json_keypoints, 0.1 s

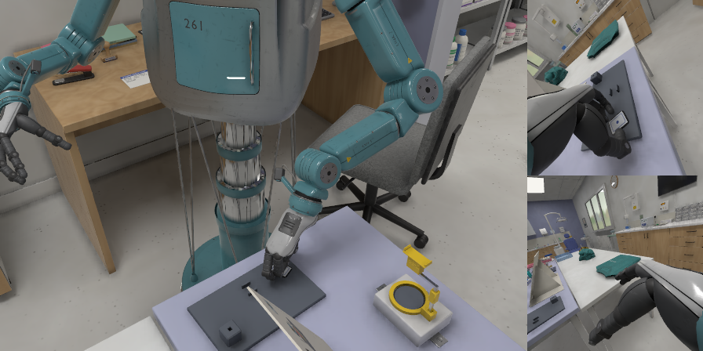R 427 -255 1024, 16 81 -57, 99 -15 6, 96, tips 15 -12 123, 21 106 124, 4 106 125. L 411 225 830, -1 -1 -100, -96 27 0, 20, tips 17 -22 107, 17 -72 108, 6 -43 74. Base. Camera 1041 377 1594, -75 -22 -63, -27 96 -1
{"right": {"points": [407.8, -352.5, 1092.4, 369.3, -247.0, 1020.7, 483.8, -263.9, 1028.1], "thumb": [15.0, -12.0, 123.1], "index": [21.2, 105.6, 124.3], "middle": [4.0, 106.3, 125.3]}, "left": {"points": [411.7, 226.1, 950.2, 391.3, 230.4, 830.3, 430.1, 219.5, 830.1], "thumb": [17.0, -22.3, 106.7], "index": [16.6, -71.7, 108.0], "middle": [6.1, -43.5, 74.3]}, "base": [0.0, 0.0, 0.000]}

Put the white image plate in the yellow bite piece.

{"right": {"points": [407.9, -352.3, 1092.4, 369.4, -246.8, 1020.7, 483.9, -263.7, 1028.2]}, "left": {"points": [410.7, 225.7, 944.2, 392.9, 229.9, 824.2, 428.7, 219.8, 824.3], "thumb": [17.2, -23.3, 106.7], "index": [17.6, -66.7, 107.9], "middle": [6.1, -43.5, 75.1]}, "base": [0.1, 0.1, 0.000]}
